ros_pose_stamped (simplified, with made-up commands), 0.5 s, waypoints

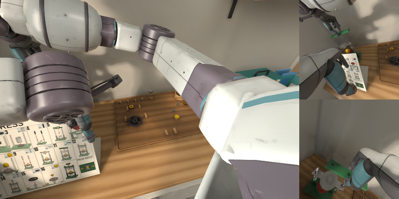R 824 -174 364, -1 0 -100, 82 -58 -1, 15, tips 22 34 153, 23 82 154, 9 55 78. L 500 -132 296, 0 0 -100, -100 1 0, 46, tips 21 -12 153, 21 -103 155, 8 -54 93. Base. Head -52 42. Camera 182 -66 638, 46 -59 -66, -79 -62 0
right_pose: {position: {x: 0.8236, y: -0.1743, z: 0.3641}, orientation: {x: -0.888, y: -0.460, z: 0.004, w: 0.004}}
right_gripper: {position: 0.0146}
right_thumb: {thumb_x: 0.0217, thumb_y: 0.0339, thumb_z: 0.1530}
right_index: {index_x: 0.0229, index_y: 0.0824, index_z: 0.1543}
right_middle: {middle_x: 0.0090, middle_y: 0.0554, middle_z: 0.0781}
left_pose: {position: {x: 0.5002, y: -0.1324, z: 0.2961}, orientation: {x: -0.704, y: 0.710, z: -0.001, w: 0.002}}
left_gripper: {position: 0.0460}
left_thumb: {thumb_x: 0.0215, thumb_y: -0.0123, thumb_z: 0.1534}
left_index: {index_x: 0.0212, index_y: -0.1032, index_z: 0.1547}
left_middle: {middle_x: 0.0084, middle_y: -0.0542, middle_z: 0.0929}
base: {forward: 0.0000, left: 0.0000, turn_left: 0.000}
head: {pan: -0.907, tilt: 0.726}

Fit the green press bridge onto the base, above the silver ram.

right_pose: {position: {x: 0.8418, y: -0.1326, z: 0.3279}, orientation: {x: -0.885, y: -0.465, z: -0.001, w: 0.001}}
right_gripper: {position: 0.0002}
right_thumb: {thumb_x: 0.0226, thumb_y: 0.0516, thumb_z: 0.1477}
right_index: {index_x: 0.0253, index_y: 0.0662, index_z: 0.1502}
right_middle: {middle_x: 0.0089, middle_y: 0.0554, middle_z: 0.0781}
left_pose: {position: {x: 0.4996, y: -0.1328, z: 0.2965}, orientation: {x: -0.704, y: 0.711, z: -0.002, w: 0.001}}
left_gripper: {position: 0.0459}
left_thumb: {thumb_x: 0.0220, thumb_y: -0.0121, thumb_z: 0.1534}
left_index: {index_x: 0.0212, index_y: -0.1031, index_z: 0.1548}
left_middle: {middle_x: 0.0084, middle_y: -0.0542, middle_z: 0.0924}
base: {forward: 0.0000, left: 0.0003, turn_left: 0.000}
